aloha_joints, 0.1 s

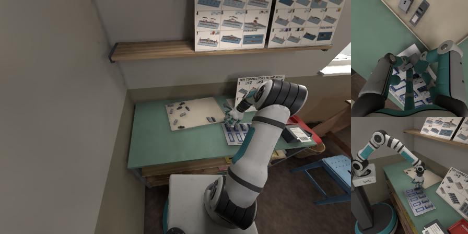R joints 28 42 91 13 54 52, 580 -221 64, 0 21 -98, 4 -98 -21, 22, tips 0 -17 147, 25 -8 108, 11 15 150, -12 17 149, -25 -9 108. Torso joints 652. Base. Camera 19 186 794, 64 1 -77, 1 -100 0
[0.483, 0.727, 1.591, 0.226, 0.935, 0.903, 0.14, 0.000, -0.017, 0.147, 0.025, -0.008, 0.108, 0.011, 0.015, 0.150, -0.012, 0.017, 0.149, -0.025, -0.009, 0.108, 0.652, 0.000, 0.000, 0.000]

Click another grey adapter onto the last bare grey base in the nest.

[0.504, 0.721, 1.610, 0.220, 0.927, 0.886, 0.04, 0.000, -0.012, 0.144, 0.025, -0.008, 0.108, 0.009, 0.010, 0.148, -0.012, 0.015, 0.148, -0.026, -0.008, 0.109, 0.652, 0.000, 0.000, 0.000]
